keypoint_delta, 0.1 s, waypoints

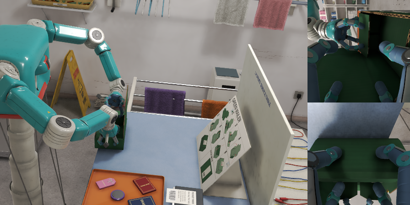R -120 1027 1458, 1 88 48, -71 -33 62, 66, tips 0 -40 123, 40 0 124, 0 40 123, -40 0 123. L -117 983 1635, 0 16 -99, -70 70 11, 77, tips 0 45 123, 46 0 123, 0 -46 124, -45 0 123. Base. Camera 1087, 4 49 87, 100 -9 0

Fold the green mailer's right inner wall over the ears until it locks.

R502498527496507450502533453t500500500i499500499m500500499r500500500 L497514502493504501508493500t500510499i500500500m500500500r487500499 B500500500
